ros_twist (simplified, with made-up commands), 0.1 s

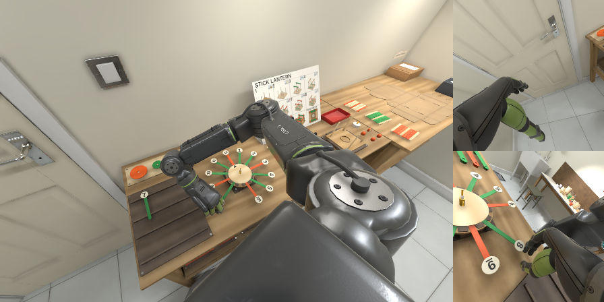R 308 -181 26, -6 -1 -100, -95 -30 6, 18, tips 15 30 125, 23 62 125, 7 63 125, -10 40 66, -21 39 59. L 325 494 344, 0 0 -100, -100 0 0, 96, tips 15 12 123, 21 -106 124, 4 -106 125, -13 -107 122, -28 -104 102. Base. Head -41 48. Camera 81 -49 606, 50 -44 -74, -66 -75 0

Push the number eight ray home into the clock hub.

right_twist: {linear: {x: 0.010, y: -0.025, z: 0.004}, angular: {x: 0.00, y: 0.00, z: 0.00}}
right_gripper: {position: 0.018}
right_thumb: {thumb_x: 0.000, thumb_y: 0.000, thumb_z: 0.000}
right_index: {index_x: 0.000, index_y: 0.000, index_z: 0.000}
right_middle: {middle_x: 0.000, middle_y: 0.000, middle_z: 0.000}
right_ring: {ring_x: 0.000, ring_y: 0.000, ring_z: 0.000}
right_little: {little_x: 0.000, little_y: 0.000, little_z: 0.000}
left_twist: {linear: {x: -0.001, y: 0.004, z: -0.001}, angular: {x: 0.00, y: 0.00, z: 0.00}}
left_gripper: {position: 0.096}
left_thumb: {thumb_x: 0.000, thumb_y: 0.000, thumb_z: 0.000}
left_index: {index_x: 0.000, index_y: 0.000, index_z: 0.000}
left_middle: {middle_x: 0.000, middle_y: 0.000, middle_z: 0.000}
left_ring: {ring_x: 0.000, ring_y: 0.000, ring_z: 0.000}
left_little: {little_x: 0.000, little_y: 0.000, little_z: 0.000}
cmd_vel: {linear: {x: 0.000, y: 0.000}, angular: {z: 0.00}}
head: {pan: 0.00, tilt: 0.00}
